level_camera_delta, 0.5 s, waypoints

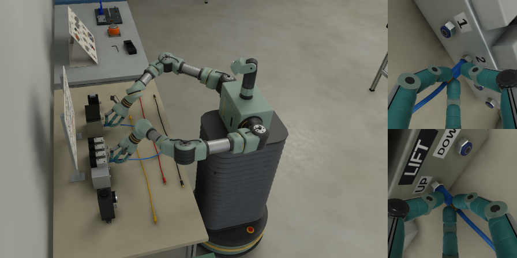R -394 1343 1498, -59 78 -22, 73 62 26, 10, tips 0 -20 147, 10 4 146, -9 1 145. L -320 1341 1229, -61 77 -17, -74 -64 -21, 11, tips 0 20 146, 8 -4 145, -11 -4 145. Base. Camera 1400, 4 67 74, 100 -6 0

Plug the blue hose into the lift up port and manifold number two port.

R500500500500501500520i512509501m487514502 L501500500500498501518t500500500i515492502m490492501 B500501500
